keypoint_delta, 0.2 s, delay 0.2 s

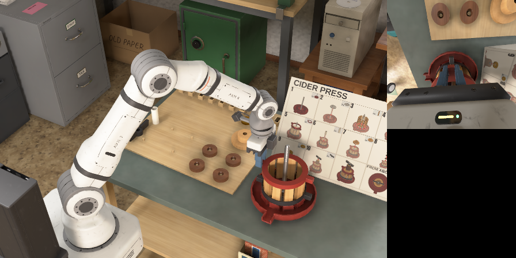R 153 1177 1207, 1 100 0, 51 0 86, 16. Base. Camera 1303, -3 65 76, 100 5 0

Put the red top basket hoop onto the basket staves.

R500499499489501481512501521 B500500500
